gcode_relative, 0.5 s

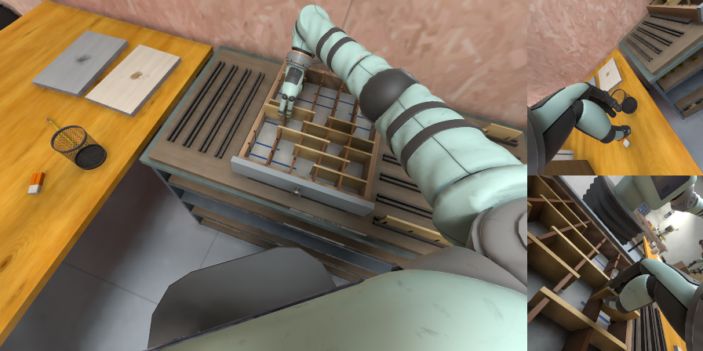R 530 -218 95, -9 11 -99, -76 64 14, 4, tips 12 30 104, 20 46 106, 4 47 106. L 404 390 228, 0 -1 -100, -90 43 0, 25, tips 13 -20 104, 18 -58 105, 3 -58 105. Base. Camera 124 -18 588, 42 -15 -89, -27 -96 4

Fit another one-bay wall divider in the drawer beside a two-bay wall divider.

T1 G91 G1 X5.1 Y-1.4 Z19.8 A-3.1 B-3.1 C1.5 S17.5
T1 M100 (thumb) -0.2 -5.0 0.1
T1 M100 (index) -1.5 8.2 -1.1
T1 M100 (middle) 0.0 6.9 -0.8
T2 G91 G1 X-0.1 Y-0.1 Z0.1 A0.0 B0.0 C0.0 S25.5
